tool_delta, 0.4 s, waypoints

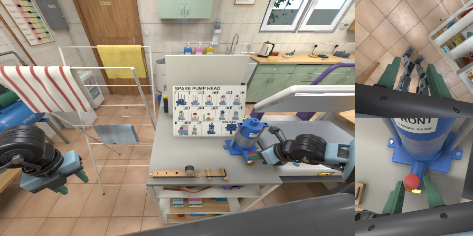R 360 494 319, -21 87 45, 91 0 42, 35. L -338 425 165, 1 100 1, 80 -1 60, 48. Base. Head -8 40. Camera 566, 0 64 77, 100 0 0

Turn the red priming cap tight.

R500504501526500454500 L500500500 B500500500
